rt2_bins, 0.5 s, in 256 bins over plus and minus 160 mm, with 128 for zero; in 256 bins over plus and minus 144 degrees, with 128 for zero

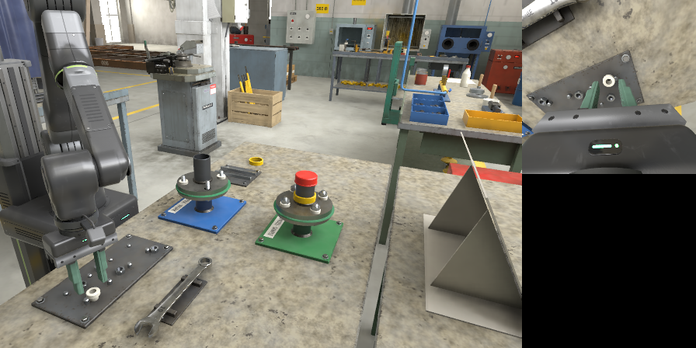R 409 -279 54, 0 0 -100, -31 -95 0, 35. Base. Camera 910 -653 523, -35 85 -40, 92 39 3

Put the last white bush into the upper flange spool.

0 127 128 112 128 128 128 173 128 128 128
